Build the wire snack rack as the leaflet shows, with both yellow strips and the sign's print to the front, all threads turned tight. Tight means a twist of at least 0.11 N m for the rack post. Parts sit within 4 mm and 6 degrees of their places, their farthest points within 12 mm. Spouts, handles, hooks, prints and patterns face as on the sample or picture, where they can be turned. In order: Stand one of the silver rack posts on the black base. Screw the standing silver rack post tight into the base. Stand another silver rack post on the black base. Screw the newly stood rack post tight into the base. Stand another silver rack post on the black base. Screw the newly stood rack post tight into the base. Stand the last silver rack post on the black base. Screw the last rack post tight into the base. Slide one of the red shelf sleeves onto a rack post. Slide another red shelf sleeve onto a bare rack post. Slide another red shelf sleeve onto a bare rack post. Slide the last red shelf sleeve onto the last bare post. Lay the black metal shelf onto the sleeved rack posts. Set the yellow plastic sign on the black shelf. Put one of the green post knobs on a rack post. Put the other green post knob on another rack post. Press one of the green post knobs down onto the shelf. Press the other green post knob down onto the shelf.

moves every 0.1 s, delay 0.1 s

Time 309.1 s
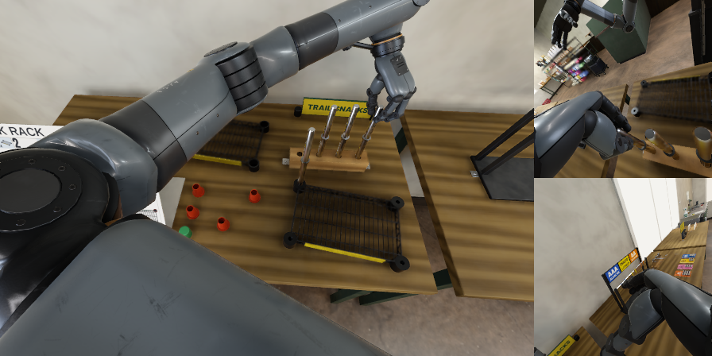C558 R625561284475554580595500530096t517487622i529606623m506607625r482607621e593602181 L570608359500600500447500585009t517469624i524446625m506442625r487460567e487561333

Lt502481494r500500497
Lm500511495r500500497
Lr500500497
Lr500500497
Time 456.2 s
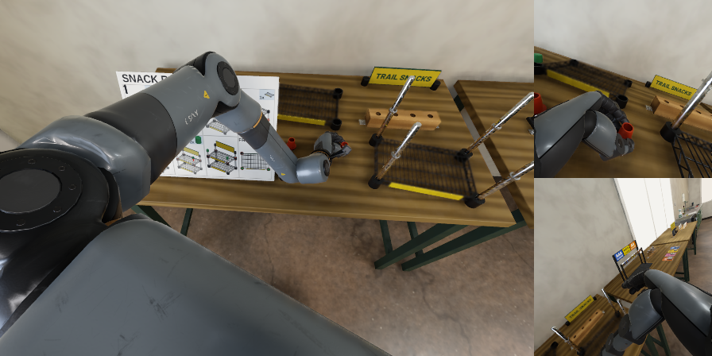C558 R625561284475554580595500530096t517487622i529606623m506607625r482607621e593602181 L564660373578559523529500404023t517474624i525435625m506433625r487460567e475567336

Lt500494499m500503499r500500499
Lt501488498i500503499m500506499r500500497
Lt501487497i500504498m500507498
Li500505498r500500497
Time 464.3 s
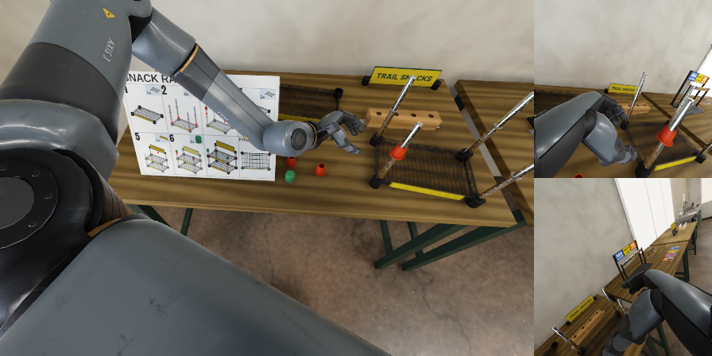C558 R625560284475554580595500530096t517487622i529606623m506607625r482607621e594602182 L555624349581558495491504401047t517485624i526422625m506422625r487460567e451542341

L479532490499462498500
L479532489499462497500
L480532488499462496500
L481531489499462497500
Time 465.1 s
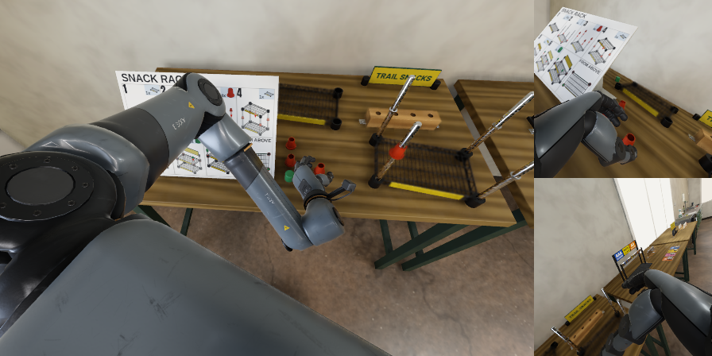C558 R625561284475554580595500530096t517487622i529606623m506607625r482607621e593602182 L537649344549556567581501441047t517485624i526422625m506422625r487460567e469581332

L497505499500493499500
L499502499
L500500500
hold
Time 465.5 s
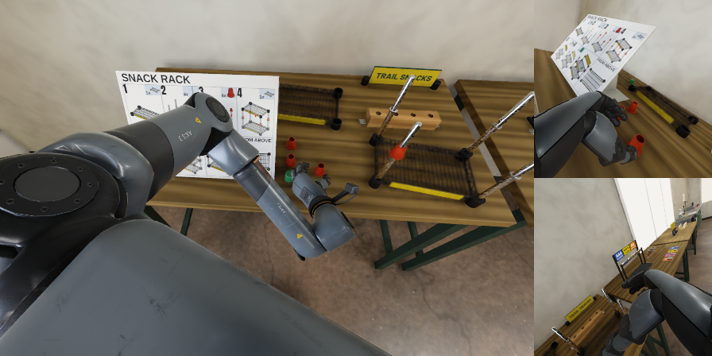C558 R625561284475554580595500530096t517487622i529606623m506607625r482607621e593602182 L536651343543555572586500449047t517485624i526422625m506422625r487460567e470583331

hold
L505505505
L509511511
L511513515
L511513516500500500500
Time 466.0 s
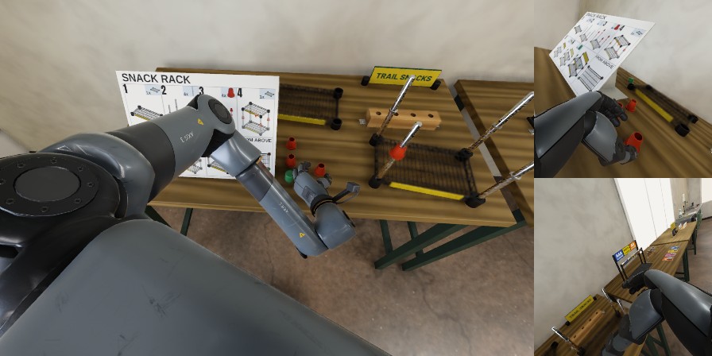C558 R625561284475554580595500530096t517487622i529606623m506607625r482607621e594602182 L539654346543555572586500449047t517485624i526422625m506422625r487460567e473584329

L509511514
L506508511
L503504506
hold
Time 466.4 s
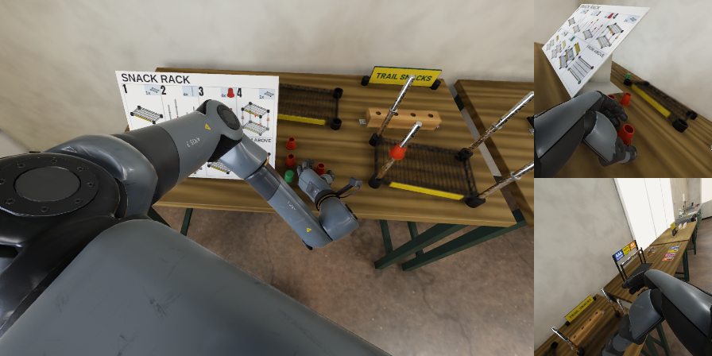C558 R625561284475554580595500530096t517487622i529606623m506607625r482607621e593602182 L542658352543555572586500449047t517485624i526422625m506422625r487460567e475585328

hold
Lt500495500i500503500m500503500
Lt500493500i500505500m500505500
Lm500505500
Lt500495500i500505500m500505500
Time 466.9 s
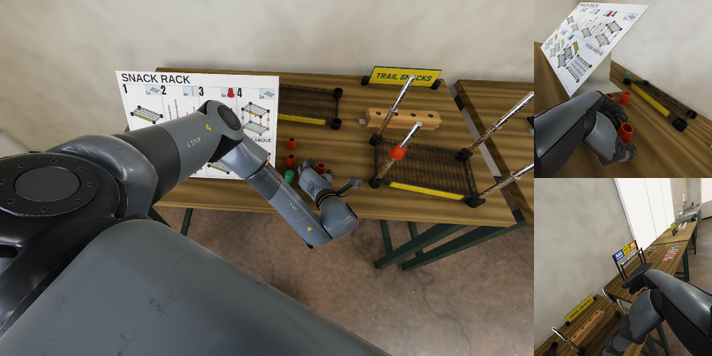C558 R625561284475554580595500530096t517487622i529606623m506607625r482607621e593602182 L542659352543555572586500449040t517481624i526424625m506425625r487460567e475585328

Lt500495500i500505500m500505500
Li500505500m500505500
Lt500495500i500505500m500505500
Lt500495500i500505500m500505500
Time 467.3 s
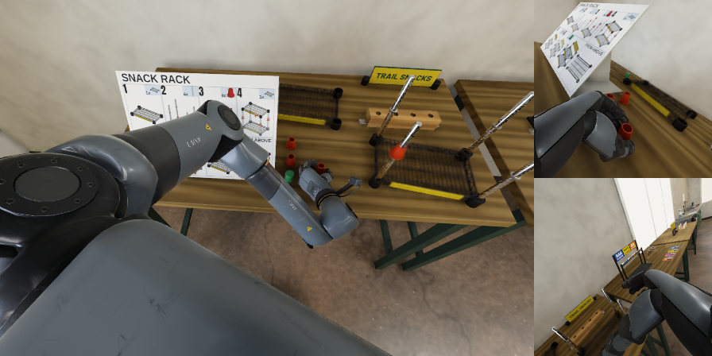C558 R625561284475554580595500530096t517487622i529606623m506607625r482607621e593602182 L542659352543555572586500449027t517475624i526431625m506432625r487460567e475585328

Lt500500499i500505500m500501500
Li500505500
Lt500501500i500505500
Li500505500
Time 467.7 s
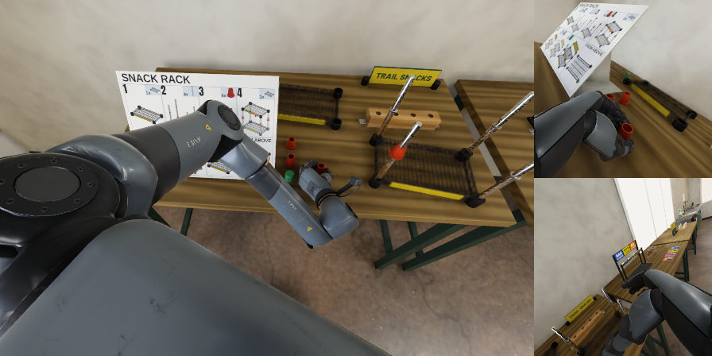C558 R625561284475554580595500530096t517487622i529606623m506607625r482607621e593602182 L542658352543555572586500449023t517474623i525437625m506433625r487460567e475585328

Lt500499500i500501500m500501500
Lt501494498i500501499m500503499r500500499
Lt501489497i500503498m500505498r500500497
hold
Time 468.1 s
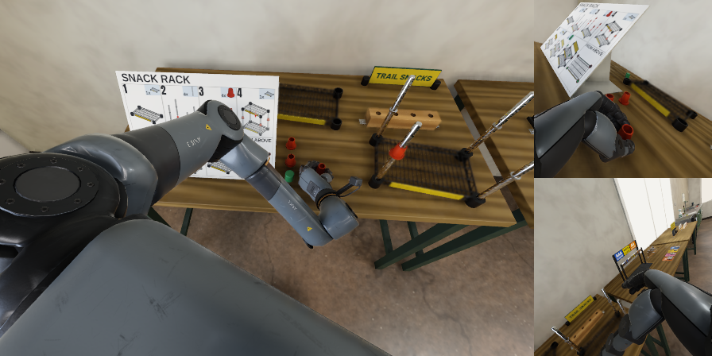C558 R625561284475554580595500530096t517487622i529606623m506607625r482607621e593602182 L542658352543555572586500449021t517474623i525438625m506434624r487460566e475585328

Li500505499r500500497
Lm500504499r500500497
Lr500500497
Lt500491498i500505498r500500497
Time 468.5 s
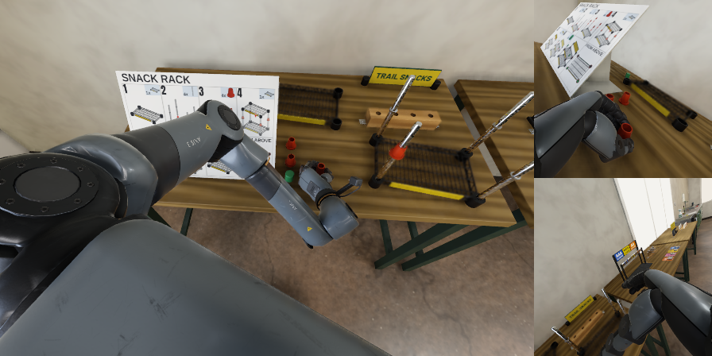C558 R625561284475554580595500530096t517487622i529606623m506607625r482607621e593602182 L542658352543555572586500449020t517473623i525438625m506435624r487460562e475585328

Lt500490498i500506498m500505499r500500497
L500499500
L500491500t501489498r500499498
L502479501500501500500m500505498r500499498
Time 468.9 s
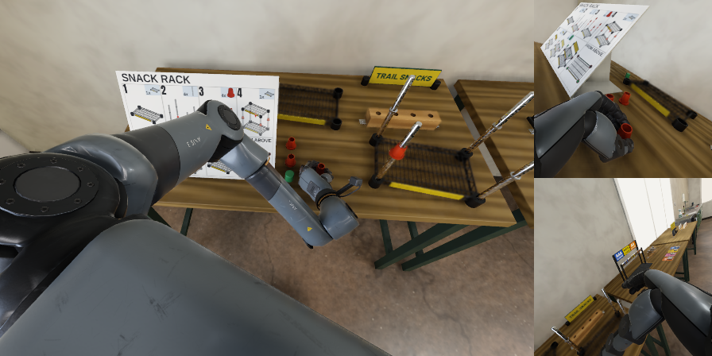C558 R625561284475554580595500530096t517487622i529606623m506607625r482607621e593602182 L542658352543555572586500449020t516473623i525439624m506435625r487460559e475585328

L507467506500506500500t501489497i499506498
L512459511500511500500t501488497m500506497r500499499
L517456518500516500500i499507498
L522457522500520500500r500499499
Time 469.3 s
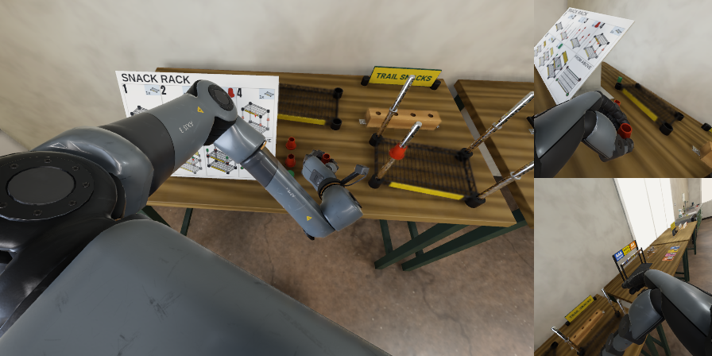C558 R625561284475554580595500530096t517487622i529606623m506607625r482607621e593602182 L547643355551555566579500439019t516472623i525438624m506435625r487458557e470572336

L524458524500522500500
L525458524500523500500
L525458524501524500500e486449508
L525458524501524500500e488449505
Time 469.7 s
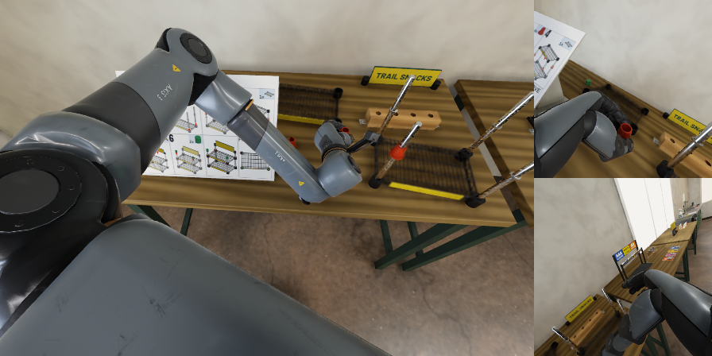C558 R625561284475554580595500530096t517487622i529606623m506607625r482607621e593602182 L556628364567555549559500419019t516472623i525439624m506435624r486458556e465558340

L525458524500523501500e489452501
L525459525500523501500e490458498
L525458526500523500500e493462496
L524460526500522500500e498466494
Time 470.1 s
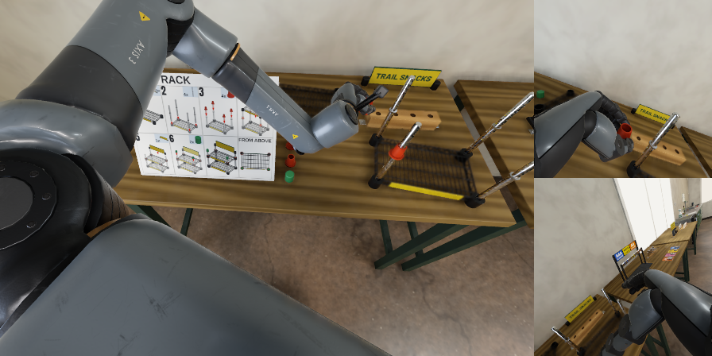C558 R625561284475554580595500530096t517487622i529606623m506607625r482607621e593602182 L569608374581555520524500403019t516472623i525439624m506435624r486458556e461534340

L524460525500522500500e501473494
L522464522500520501500e502485496
L516472517500515501500e502493498
L510483512499510500500e502500500
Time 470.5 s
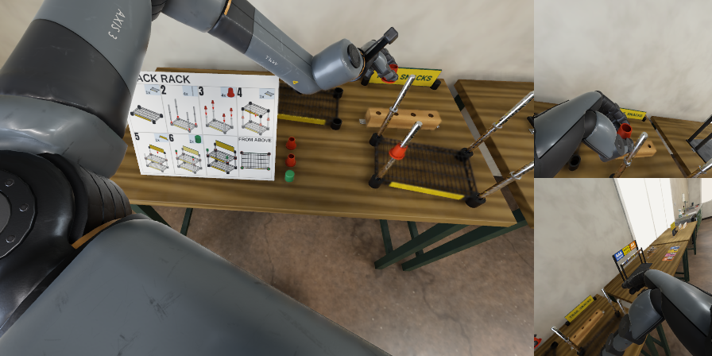C558 R625560284475554580595500530096t517487622i529606623m506607625r482607621e594602182 L579594383583555497496501400019t516472623i525439624m506435624r486458556e461527338

L505492507499505500500e501504501
L502497503
hold
L500499500
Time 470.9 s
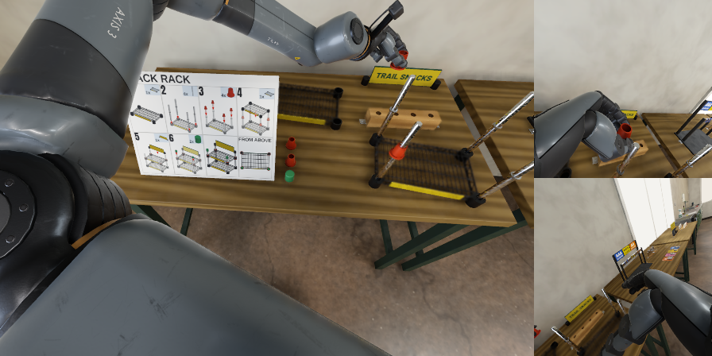C558 R625560284475554580595500530096t517487622i529606623m506607625r482607621e594602182 L582589385583555488486499401019t516472623i525439624m506435624r486458556e462527338

hold
hold
L508502499502500500500
L517505497503500500500
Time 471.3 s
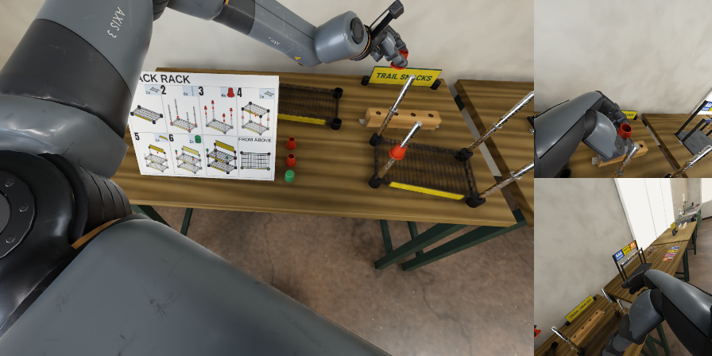C558 R625560284475554580595500530096t517487622i529606623m506607625r482607621e594602182 L583589385583555489487501401019t516472623i525439624m506435624r486458556e463527338

L524507494504500501500
L524507495504500501500
L518509496503500501500
L510512498
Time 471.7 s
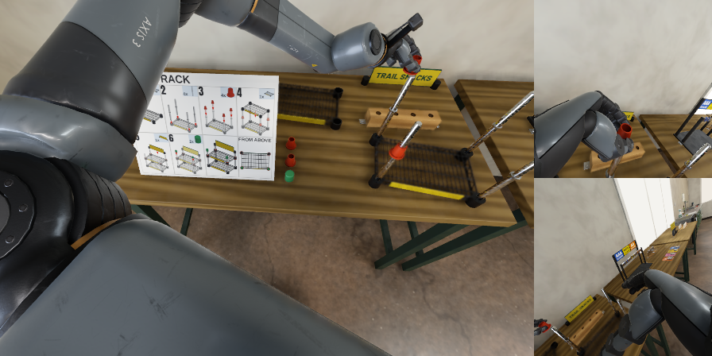C558 R625560284475554580595500530096t517487622i529606623m506607625r482607621e593602182 L591592384582557491486505401019t516472623i525439624m506435624r486458556e470528338

L503512500
L500510500t502488497m500506498
L499506500
hold
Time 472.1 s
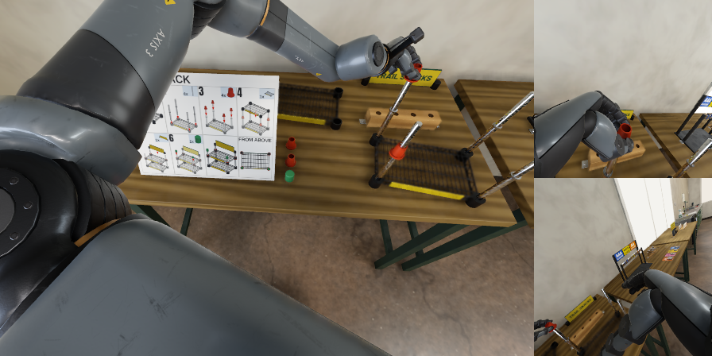C558 R625560284475554580595500530096t517487622i529606623m506607625r482607621e594602182 L593597383582557492486506401019t517472623i525438624m506435624r486458556e474532338

hold
hold
hold
hold
hold
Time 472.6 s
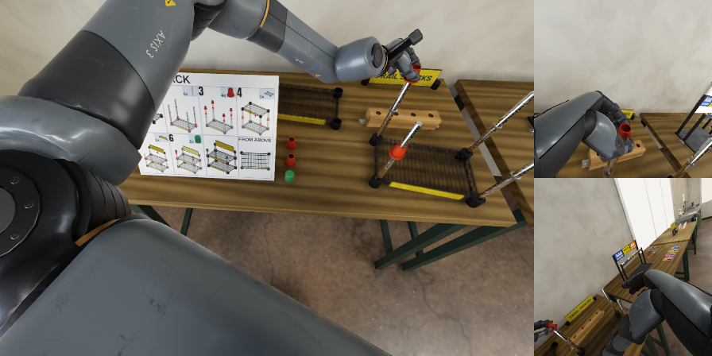C558 R625560284475554580595500530096t517487622i529606623m506607625r482607621e594602182 L593597383582557492486506401019t517472623i525438624m506435624r486458556e474533338

L500499499
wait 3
L500499500
hold
L500501500
L500504500
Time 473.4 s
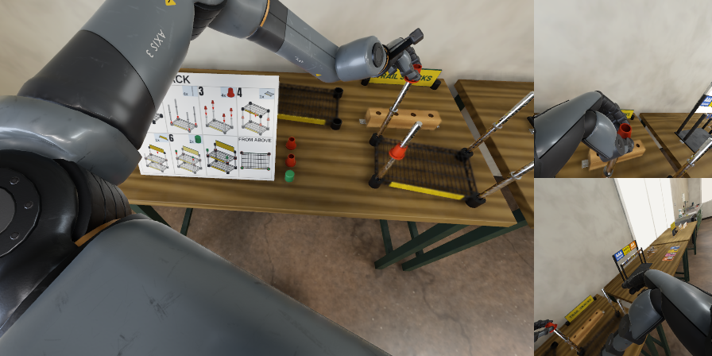C558 R625560284475554580595500530096t517487622i529606623m506607625r482607621e594602182 L593597383582557492486506401019t517472623i525438625m506435624r486458556e474533338

L500505500
L500504500
hold
L500501500
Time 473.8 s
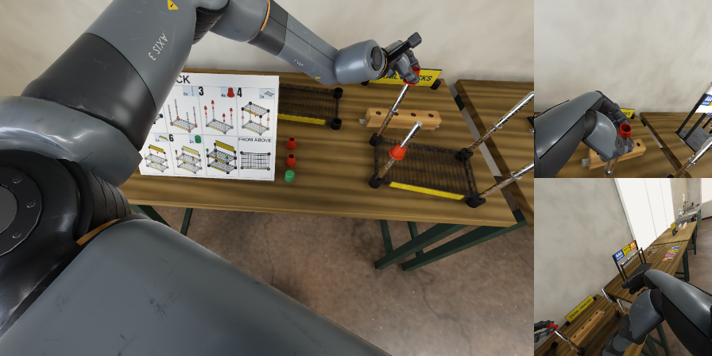C558 R625560284475554580595500530096t517487622i529606623m506607625r482607621e594602182 L593599383582557492486506401019t517472623i525438624m506435624r486458556e474534338

hold
hold
L500506500
L500513500
L500522500
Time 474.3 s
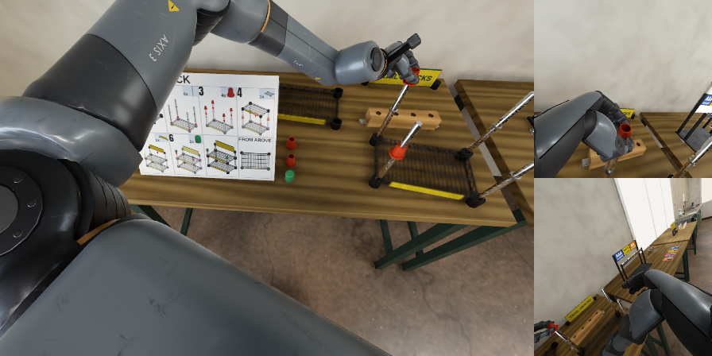C558 R625560284475554580595500530096t517487622i529606623m506607625r482607621e594602182 L593601383582557492486506401019t517472623i525438625m506435624r486458556e475536338

L500530500
L499537501
L499538501501500500500
L499532501
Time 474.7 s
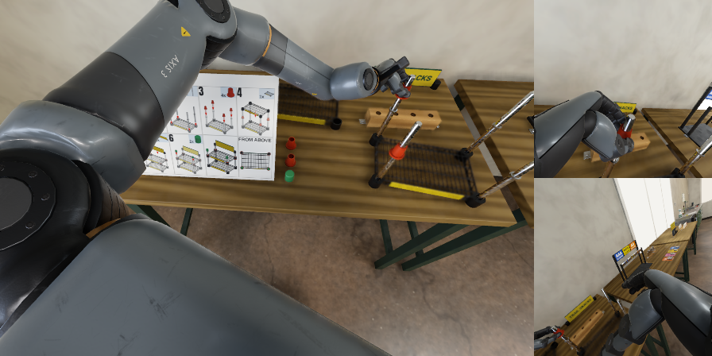C558 R625560284475554580595500530096t517487622i529606623m506607625r482607621e594602182 L594612383582557492486506401019t517472623i525438625m506435624r486458556e476545339

L499522501
L499511501500499500500
hold
hold
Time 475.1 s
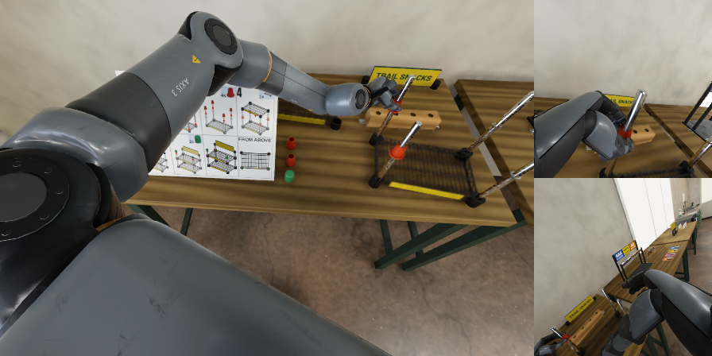C558 R625560284475554580595500530096t517487622i529606623m506607625r482607621e594602182 L594622383582557492486506401019t517472623i525438625m506435624r486458556e477555338

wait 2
Rr500499500
Rr502480501
Rr504449488
Rr505438458
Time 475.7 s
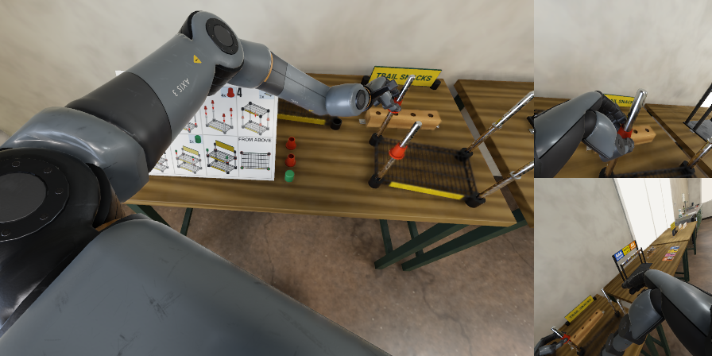C558 R625560284475554580595500530096t517487622i529606623m506607625r483593622e594602182 L594622383582557493487507401019t517472623i525438625m506435624r486458556e477554338

Rr503459448
Rr500486461
Lt500488497m500504499
Rr500500495
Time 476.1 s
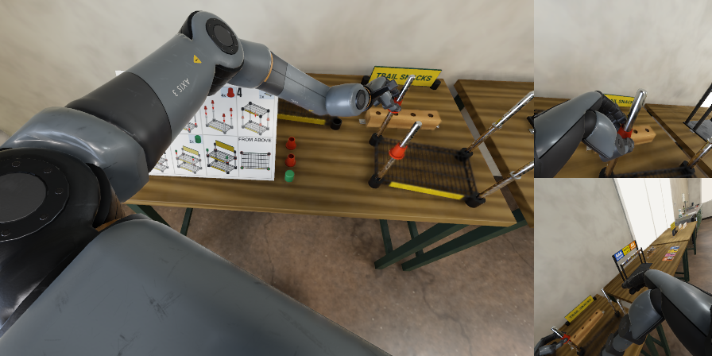C558 R625560284475554580595500530096t517487622i529606623m506607625r487540572e594602182 L594622383582557493487507401019t517472623i525438625m506435624r486458556e477554338

Lt500491498i500505499m500503499
Lt500497499i500502499m500501499
Lt500501500i500499500m500499500
Lt500501500i500499500
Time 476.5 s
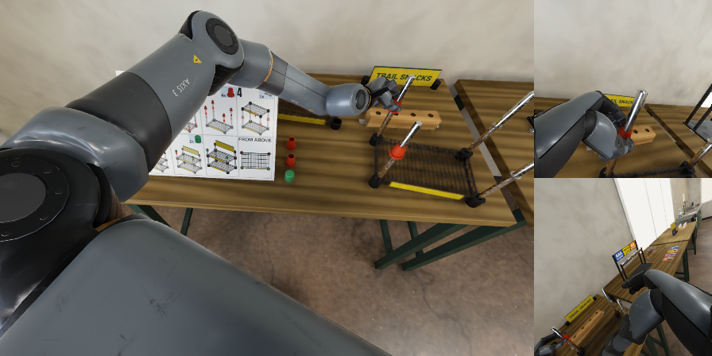C558 R625560284475554580595500530096t517487622i529606623m506607625r487540567e594602182 L594622383582557493487506401020t517473623i525438625m506435624r486458556e477554338

Lt500501500i500498500m500497500
Lt500502500i500497500m500497500
Lt500505500i501493500m500495500r500501502
Lt500505500i501493500r500501505
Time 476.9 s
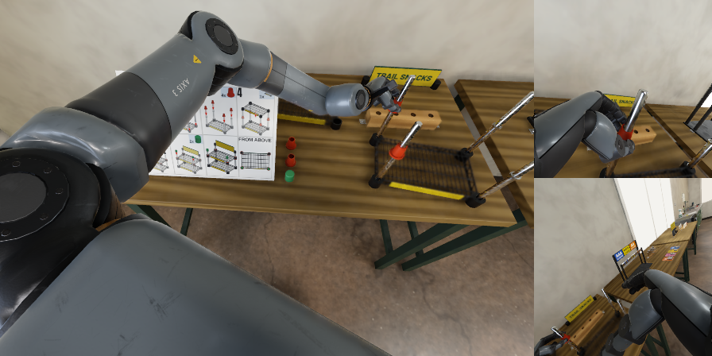C558 R625560284475554580595500530096t517487622i529606623m506607625r487540567e594602182 L594622383582557493487506401026t517476623i525435625m506432624r486458556e477554338

Lt500503500m500497500r500501505
Lt500499500r500501506
L499499500t500499500r500501505
L493496500r500501504
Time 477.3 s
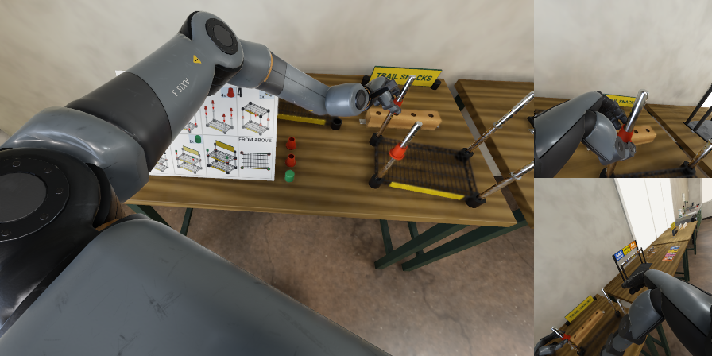C558 R625560284475554580595500530096t517487622i529606623m506607625r487540567e594602182 L594622383582557493487506401034t517479623i526429625m506429624r487459562e477554338

L485491501r500500503
L476484501e476483507
L471476501e468479507
L473468501e470471504
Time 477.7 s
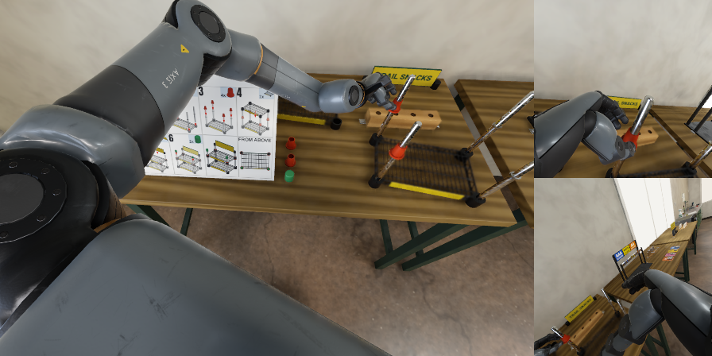C558 R625560284475554580595500530096t517487622i529606623m506607625r487540567e593602182 L587618384582557493487506401033t517478623i526429625m506429624r487460566e471550340

L478462501
L483462500
L487466500
L490475500
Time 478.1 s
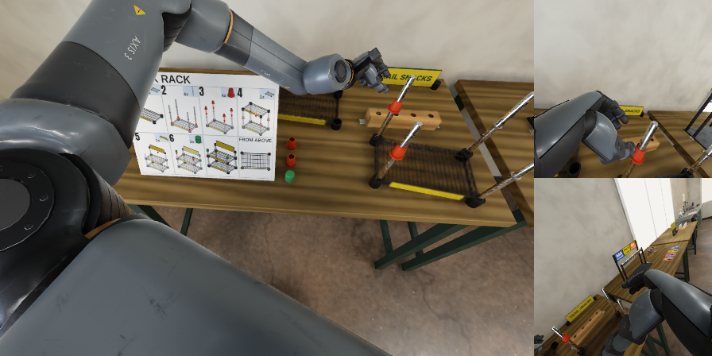C558 R625560284475554580595500530096t517487622i529606623m506607625r487540567e594602182 L577603385582557493487507401033t517478623i526429625m506429624r487460567e460536340

L493484500
L496492500
L499497501
hold
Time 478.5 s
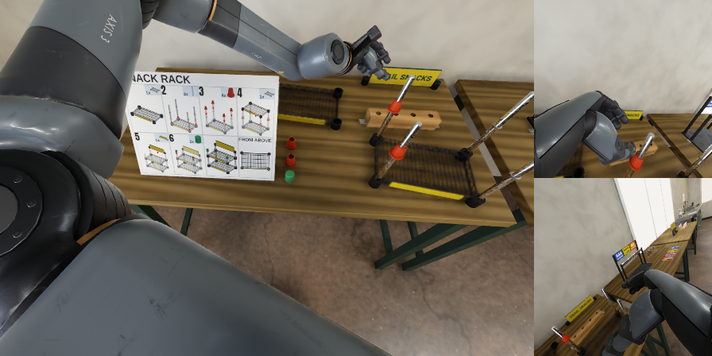C558 R625560284475554580595500530096t517487622i529606623m506607625r487540567e594602182 L574595385582557493487507401033t517478623i526429625m506429624r487460567e456530339

hold
hold
hold
L500500500499500499500
L501500499498500498500
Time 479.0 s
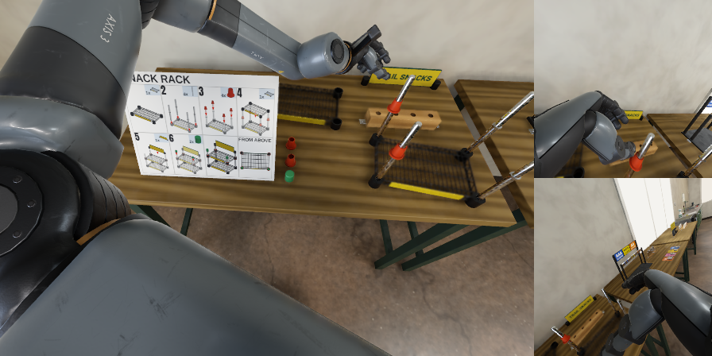C558 R625560284475554580595500530096t517487622i529606623m506607625r487540567e593602182 L574595385582557493487507401033t517478623i526429625m506429624r487460567e456530339

L502501498496499497500
L503501496492497495500
L504501494488495492500
L505502493485494490500
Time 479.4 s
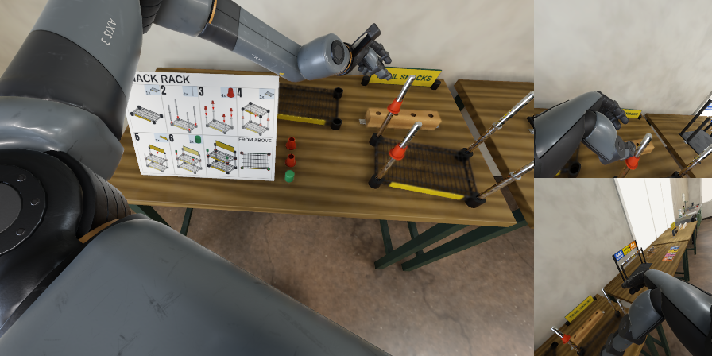C558 R625560284475554580595500530096t517487622i529606623m506607625r487540567e594602182 L575596384585553491489500401033t517478623i526429625m506429624r487460567e456532340

L505501493482493488500e493516502
L504502493479492486500e491520502
L503501495476490484500e492522502
L502501495472488482500e490522501
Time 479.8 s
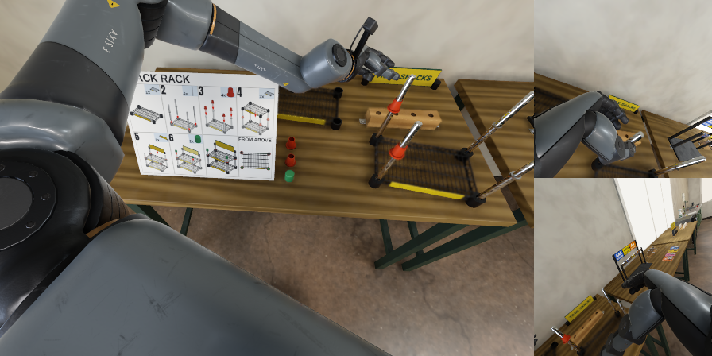C558 R625560284475554580595500530096t517487622i529606623m506607625r487540567e594602182 L578595381593535489498474403033t517478623i526429625m506429624r487460567e453538341

Re499499499 L500500497470487481500e490525500
L497501499467486480500
L493499504465484478500e487529498
L488503506462482477500e485534496
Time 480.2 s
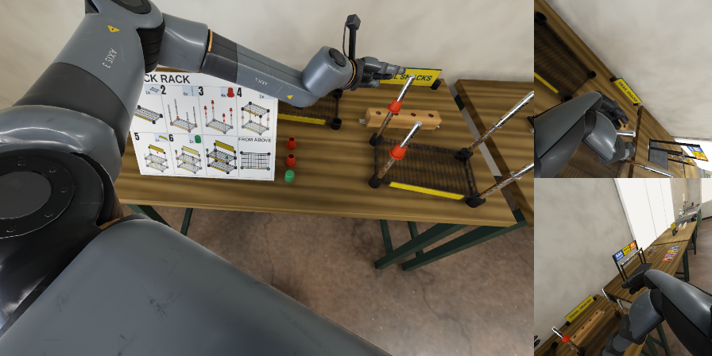C558 R625560284475554580595500530096t517487622i529606623m506607625r487540567e594602181 L578594380600505499503434425033t517478623i526429625m506429624r487460567e449548341

L484503509460480476500e483531494
L479504512459480475500e482531492
L473505514457479475500e478532489
L467508515455478474500e476532486
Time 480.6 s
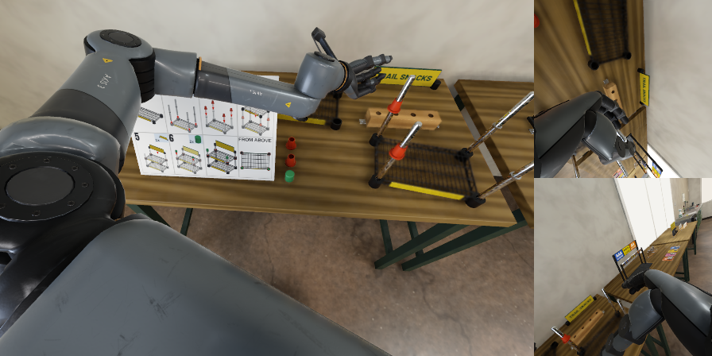C558 R625560284475554580595500530096t517487622i529606623m506607625r487540567e594602181 L570594386590480539486403483033t517478623i526429625m506429624r487460567e439565337

L462510516455477473500e476530484
L457511517456476473500e474528481
L453512516456476473500e473527478
L449513513455475473500e471525475
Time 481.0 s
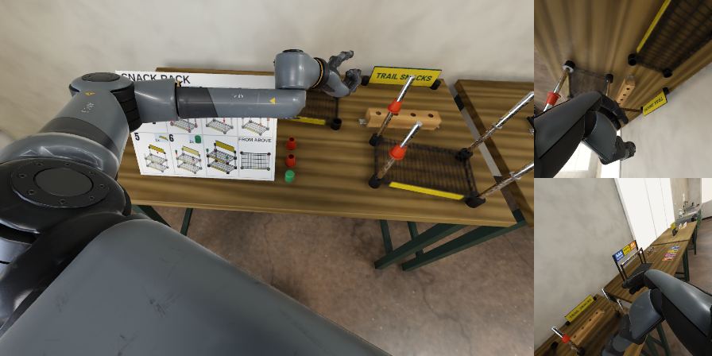C558 R625560284475554580595500530096t517487622i529606623m506607625r487540567e594602182 L555598394566489574452418530033t517478623i526429625m506429624r487460567e431574332

L443516511455475471500e469524472
L440512510459475470500e468523468
L438508506460476471500e469517467
L439505501461477472500e470512466
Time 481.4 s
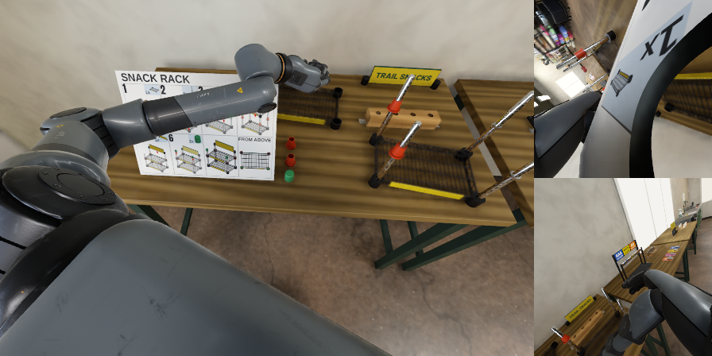C558 R625560284475554580595500530096t517487622i529606623m506607625r487540567e594601181 L526605400534532589411480541033t517478623i526429625m506429624r487460567e414584317

L439503497461476471500
L439501493461476471500
L440498490462477471500
L443494488465479471500
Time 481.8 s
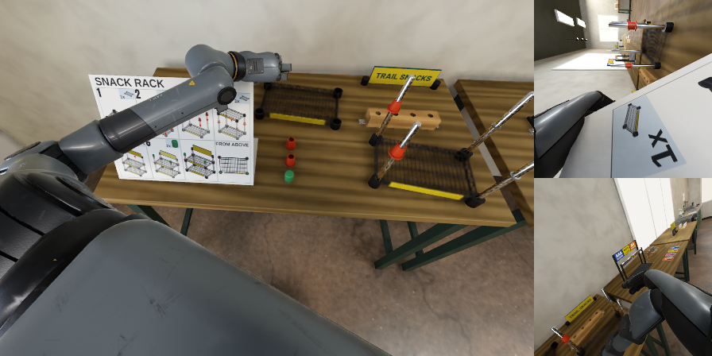C558 R625561284475554580595500530096t517487622i529606623m506607625r487540567e593602182 L502608399526565572405529508033t517478623i526429625m506429624r487460567e404587305

L446490486466479472500e475495463
L450485484469481473500e477491465
L453480482471482474500e478488464
L458478482473483476500e481486467
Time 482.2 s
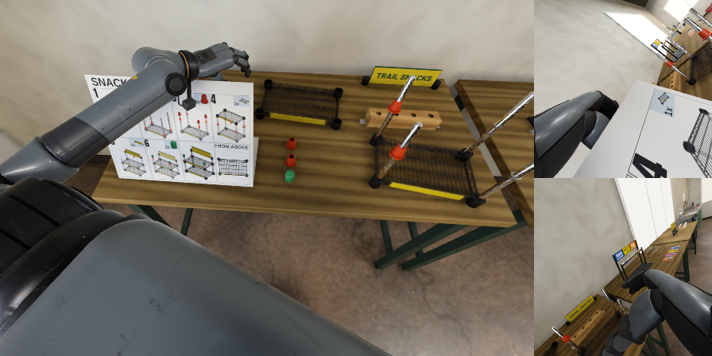C558 R625560284475554580595500530096t517487622i529606623m506607625r487540567e594602181 L479604392539582542429556457033t517478623i526429625m506429624r487460567e393584289

L462476482475485477500t499500500e483483469
L466475483477486478500e485481471
L471475483478487479500e488481473
L475476483478488479500e490482475
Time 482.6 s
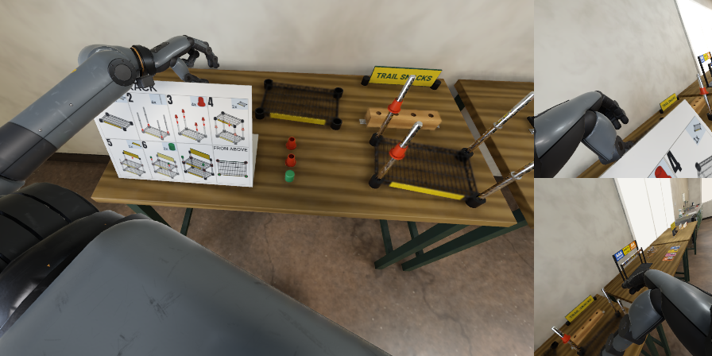C558 R625560284475554580595500530096t517487622i529606623m506607625r487540567e594602182 L462594384559577523463552423033t516478623i526429625m506429624r487460567e386577276

L479477484479490480500t501500501e491481478
L482478486481491481500e492480480
L486478487482491483500t501500500e494481482
L489480488484492486500e496483485
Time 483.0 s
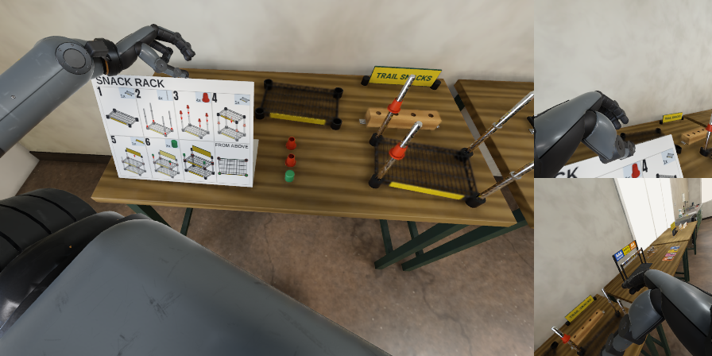C558 R625560284475554580595500530096t517487622i529606623m506607625r487540567e594602182 L452581376579560512493528404033t517478624i526429625m506429624r487460567e381567264

L491482490486494488500e496484486
L493484491489495489500e497485488
L495487493491496491500e498488491
L496490495492497493500e499492494
